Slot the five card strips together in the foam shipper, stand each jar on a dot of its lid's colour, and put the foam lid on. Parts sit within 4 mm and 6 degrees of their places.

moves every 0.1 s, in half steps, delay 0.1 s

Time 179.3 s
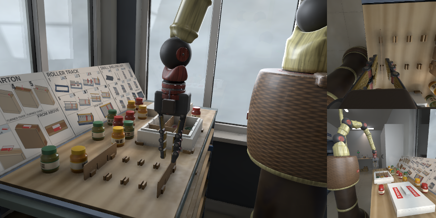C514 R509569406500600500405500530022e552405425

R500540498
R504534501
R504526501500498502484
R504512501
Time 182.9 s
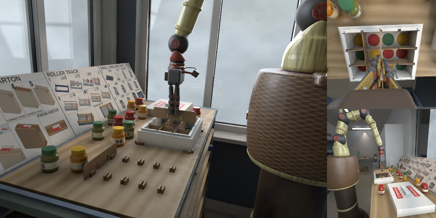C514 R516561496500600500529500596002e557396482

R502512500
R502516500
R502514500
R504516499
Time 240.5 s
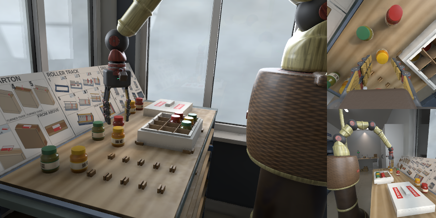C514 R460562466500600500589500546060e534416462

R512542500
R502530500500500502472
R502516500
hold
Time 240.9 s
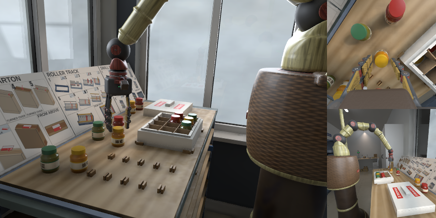C514 R461570466500600500589500546053e532422462

R504496501500500500500
hold
hold
hold
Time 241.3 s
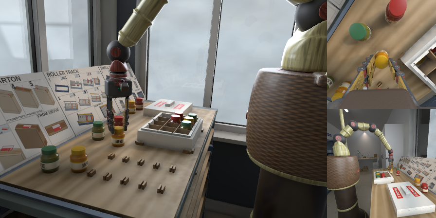C514 R461571466500600500589500546040e531422462

R502468502
R502438502
R500406500
R508394503
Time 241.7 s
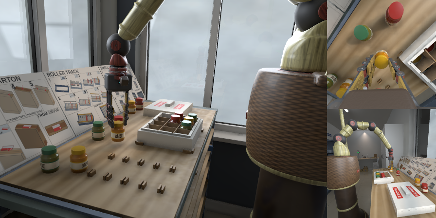C514 R461563466500600500589500546039e533418462

R514400516
R529422534
R549452560
R565474578
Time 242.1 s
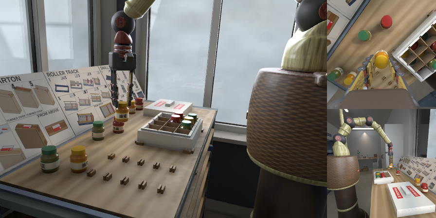C514 R464546469499600500589500546039e541404464

R574488587
R574494587
R574494587
R574496587
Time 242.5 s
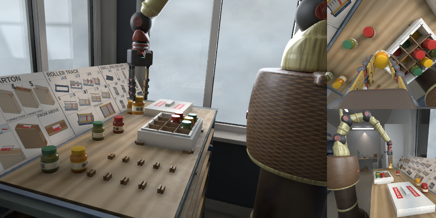C514 R480543489499600500589501546039e549396473

R574496587
R574496587
R574496587
R572498585
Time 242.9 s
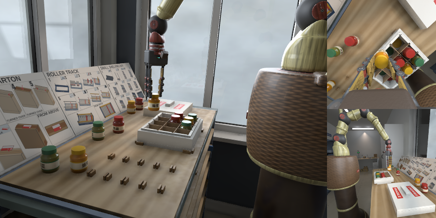C514 R496544507499600500589501546039e557392483

R565510576
R551524562
R533536536
R514538514
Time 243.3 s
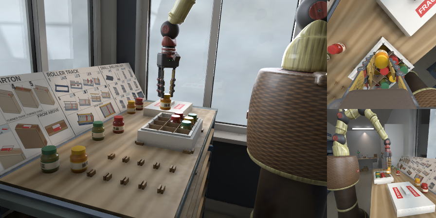C514 R508547522500600500589500546039e562392492

R502522502
hold
R502494500
hold
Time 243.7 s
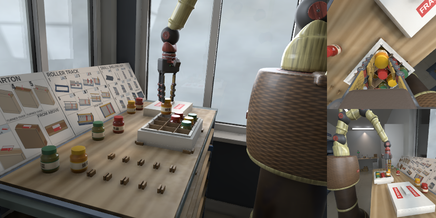C514 R508552523500600500589500546039e560396494

hold
hold
R502510502
R503524504
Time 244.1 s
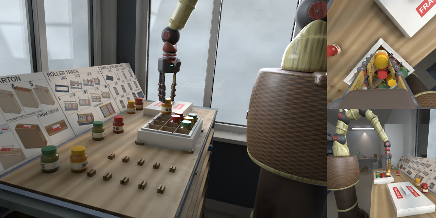C514 R509552523500600500589500546039e560396494

R505534503
R504538501
R504542499
R504542499
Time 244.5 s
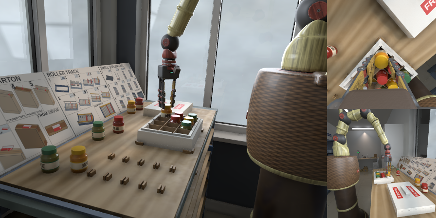C514 R509559523500600500589500546039e557401496

R502532500
R502520500
R502506500
hold
